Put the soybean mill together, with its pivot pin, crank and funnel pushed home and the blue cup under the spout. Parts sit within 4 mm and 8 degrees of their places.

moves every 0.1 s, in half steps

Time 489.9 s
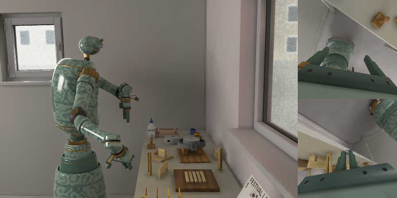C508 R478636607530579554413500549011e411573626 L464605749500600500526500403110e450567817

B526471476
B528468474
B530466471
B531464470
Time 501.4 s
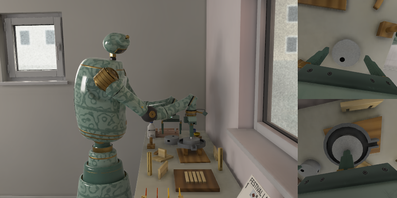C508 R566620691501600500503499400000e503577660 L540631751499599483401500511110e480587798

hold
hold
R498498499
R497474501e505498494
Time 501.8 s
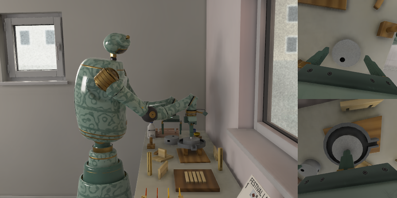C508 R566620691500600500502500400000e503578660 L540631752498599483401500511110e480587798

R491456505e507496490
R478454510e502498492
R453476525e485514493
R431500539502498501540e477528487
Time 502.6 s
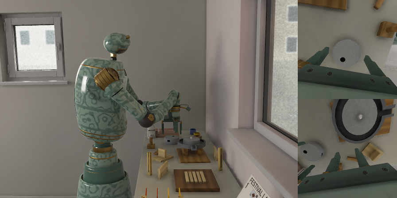C508 R541615706501600499504499400046e499584653 L540631752498599483401500511110e480587798

R405514553e515492476
R407512554e520484485
R405514553e521480498
R405514553501498503500e506490516
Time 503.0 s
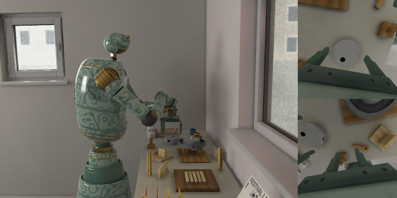C508 R522618717501600499505499400046e502581650 L541631752498599483401500511110e480587798

R407514554e488506532
R412516552e475516539
R436522539
R461524524
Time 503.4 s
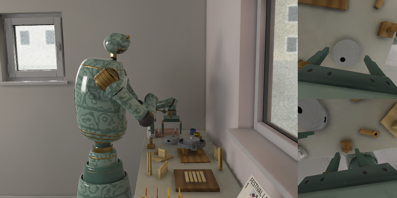C508 R506622726500600500505500400046e498583656 L540631752498599483401500511110e480587798

R482516511
R492508503500498500500
hold
hold
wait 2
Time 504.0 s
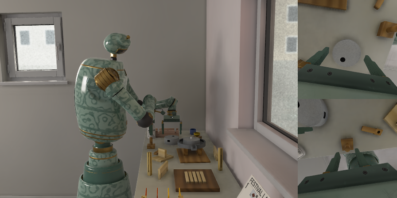C508 R504624727500600500506500400046e496585658 L540631752498599483401500511110e480587798

hold
R500518500
R500536500
R498550499
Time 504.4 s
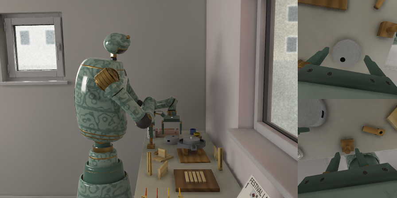C508 R504629727500600500506500400046e494586657 L540631752498599483401500511110e480587798

R498552499501500498500
R500548500
R500536500
R500520500
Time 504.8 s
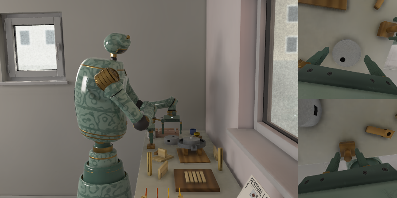C508 R504638727500600500506500400046e491589657 L540631752498599483401500511110e480587798

hold
R498500499
R498498499500500500460
R498500499500500500460
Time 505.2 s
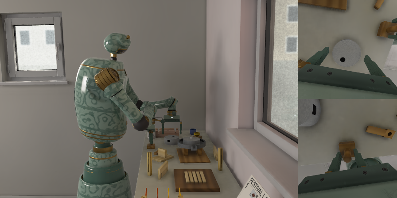C508 R504639727500600500506500400023e491589657 L540631752498599483401500511110e480587798

R500498500500500500462
hold
hold
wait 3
R498474499
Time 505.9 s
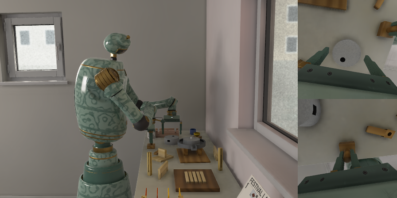C508 R504638727500600500506500400019e491589657 L540631752498599483401500511110e480587798

R500450496
R505452476
R510468450500498500500
R517486420499494502500
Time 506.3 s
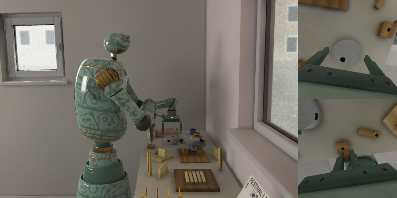C508 R506629720501600501507501400019e494588652 L540631752498598483401500511110e480587798

R523496398499492502500e503506407
R525504388499492502500e493506396
R522508391499492502500e489502400
R516516417
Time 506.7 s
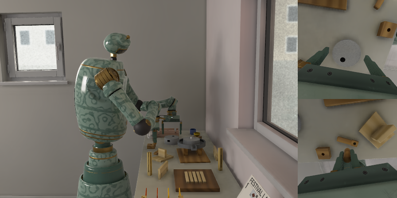C508 R511630698500600501513501401019e493589631 L540631752498599483401500511110e480587798

R511522448500496500500
R505518476
R502508490
hold
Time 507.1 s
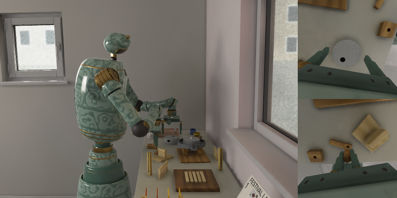C508 R512633693500600501515501401019e491589625 L540631752498599483401500511110e480587798

hold
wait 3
R501512498
R501524498498500499500
R499528497
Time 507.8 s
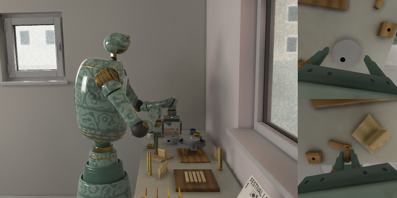C508 R512636693500600500514500401019e490590625 L540631752498599483401500511110e480587798

R498524499
R498522499
R500522500
R500518500
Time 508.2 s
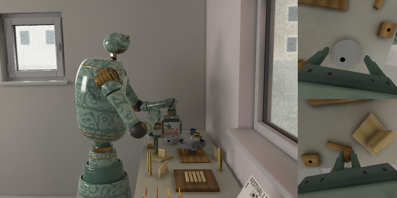C508 R512640693501600500515500401019e488591625 L540631752498599483401500511110e480587798

hold
hold
R498486499 L500516504
R499462497500502500500 L499534511
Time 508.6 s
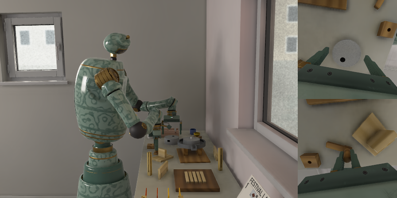C508 R512639693500600500515500401019e488591625 L540632752498599483401500511110e480588798

R507436490500506500500 L499546511
R515422481500512500500 L497550505
R524412471499518502500 L500546500e487516481
R534410460499522502500 L500536500501500498460e490514482
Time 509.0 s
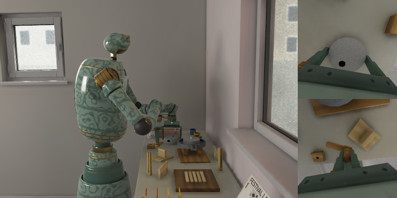C508 R515624689501600500506500400019e496585621 L540642753498598483401500511110e477590795

R545422446499526502500 L500520500501500498460
R556442431500528500500e523450445 L500506500500500500460
R566466423500528500500e502468444 L498506499500500500490
R570484420500524500500e490482449 L498506499500500500490
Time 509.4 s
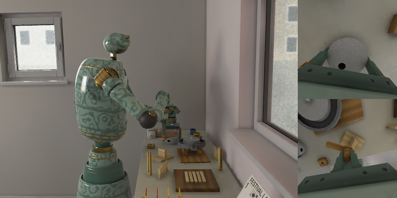C508 R526612676501600500487500401019e501575611 L540644753498599483401500511101e476591794

R564496424499522502500e488488459 L498506499500500500490
R555500437500518500500
R544502472498512499500
R532502502
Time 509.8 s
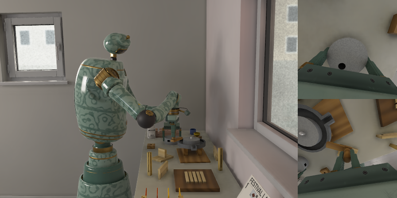C508 R538611663500600500474500403019e500573605 L540644753498598483401500511102e476591795

R518500513
R506500507501500498500
hold
hold
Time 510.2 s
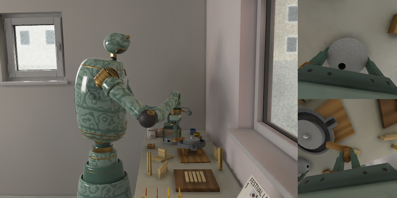C508 R540612665500600500474500403019e501573607 L540644753498598483401500511102e476591794

hold
L498486499
L501466494
L513444473501504498500
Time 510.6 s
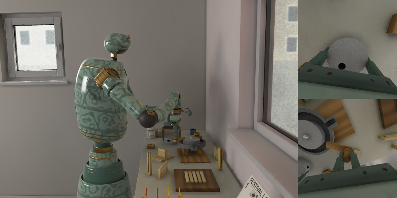C508 R541612665500600500474500403019e501573607 L540643753497599483401499511102e477591795

L520434452501506498500
L527426431498510499500
L533426423498510499500
L536428417498510499500e565484444
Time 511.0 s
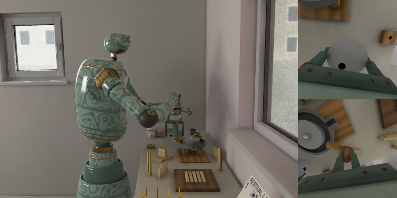C508 R541612665500600500474500403019e501573607 L546630741497599484401499517102e488588789

L533434418498512499500e562482438
L531434418498512499500e561474440
L531436418499510497500e562466443
L532438416499510497500
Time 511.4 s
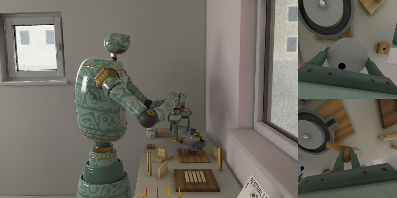C508 R541612665500600500474500403019e501573607 L553618723496599484403500525102e501583776

L532440416498510499500
L533446414498510499500
L534454412498512499500
L535472408499512497500
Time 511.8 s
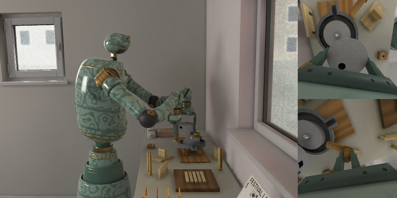C508 R541612665500600500474500403019e501573607 L560609705494598484405500533102e511574761

L536490413499510497500
L526508435498508499500
L516514461
L508510484
